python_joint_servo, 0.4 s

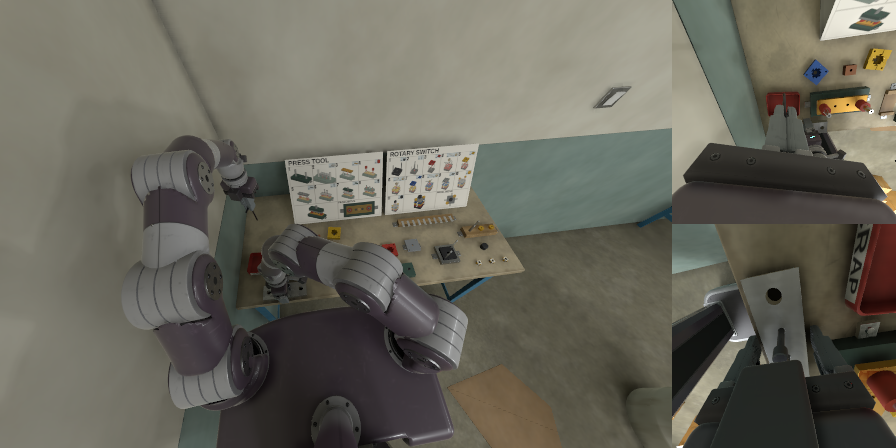R joints -52 58 37 61 0 23 -38, 320 151 14, -1 0 -100, 100 -1 -1, 72. L joints 4 32 26 67 0 54 159, 544 220 278, 1 0 -100, -31 -95 -1, 4. Torso joints 859. Camera 14 -8 883, 56 -8 -82, -14 -99 0
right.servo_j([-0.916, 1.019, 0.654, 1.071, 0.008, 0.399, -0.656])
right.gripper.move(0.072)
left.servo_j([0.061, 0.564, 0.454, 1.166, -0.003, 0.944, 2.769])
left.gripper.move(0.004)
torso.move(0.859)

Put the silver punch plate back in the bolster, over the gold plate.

right.servo_j([-0.917, 1.018, 0.654, 1.072, 0.008, 0.400, -0.654])
right.gripper.move(0.046)
left.gripper.move(0.000)
